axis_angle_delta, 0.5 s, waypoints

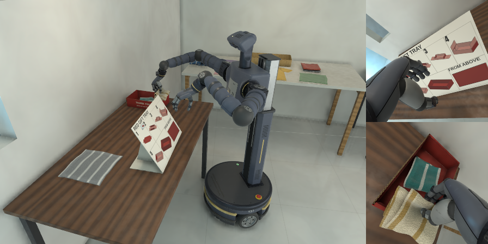R 529 -468 896, -24 15 -96, 81 -51 -28, 10, tips 14 38 123, 21 62 125, 4 64 125, -13 60 122, -28 61 109. L 479 156 1054, 10 -2 -99, -97 23 -10, 52, tips 15 -13 124, 21 -80 125, 4 -80 126, -13 -81 122, -27 -83 110. Base. Camera 753 1405 1703, -19 -85 -50, -97 22 -1

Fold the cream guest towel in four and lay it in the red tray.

right position: 2.5 -1.6 -1.5; rotation: 0.59 0.81 0.01 1.5; gripper: 0.0; thumb: 0.1 0.5 -0.2; index: 0.0 -0.3 -0.1; middle: 0.0 -0.2 -0.1; ring: 0.0 0.0 -0.1
left position: 0.0 0.0 0.0; rotation: 0.18 -0.26 0.95 0.4; gripper: 5.2; thumb: 0.0 0.0 0.0; index: 0.0 0.0 0.0; ring: 0.0 0.0 0.0; little: 0.0 0.0 0.0
base: 0.0 0.0 0.0
